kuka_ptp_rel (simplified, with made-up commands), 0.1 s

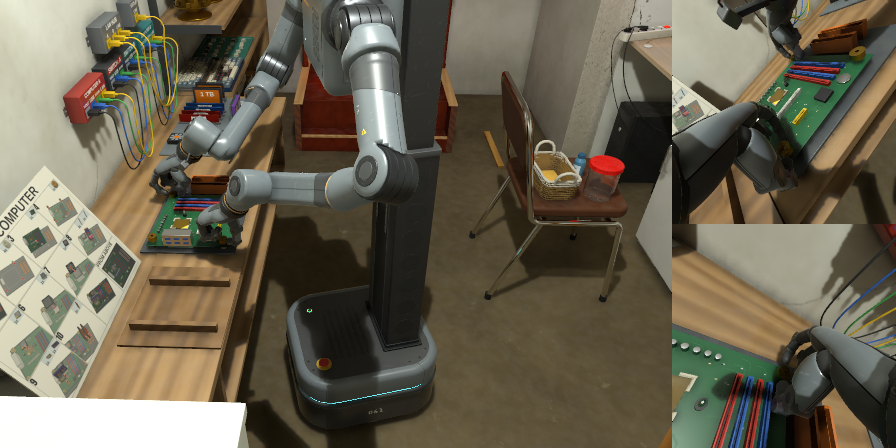R joints 19 22 -60 90 -10 -85 97, 504 -81 30, 0 -1 -100, 84 -54 1, 14, tips 17 25 107, 26 68 109, 6 44 73, -13 40 66. L joints 2 60 -58 118 7 -34 40, 394 153 29, 0 0 -100, -81 58 0, 15, tips 18 -25 108, 26 -68 110, 6 -44 71, -13 -41 63. Torso joints 763. Base. Camera 365 1248 872, -18 -78 -60, -97 23 0

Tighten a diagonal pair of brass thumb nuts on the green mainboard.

R: PTP_REL {A1 0.15, A2 3.25, A3 -0.98, A4 2.11, A5 1.12, A6 5.16, A7 -5.02}
R: GRIP(14.6)
L: PTP_REL {A1 -3.53, A2 -3.85, A3 2.70, A4 0.01, A5 -5.18, A6 -4.91, A7 5.31}
L: GRIP(15.0)
L: SET_index({index_x 0.4, index_y 0.1, index_z -1.0})
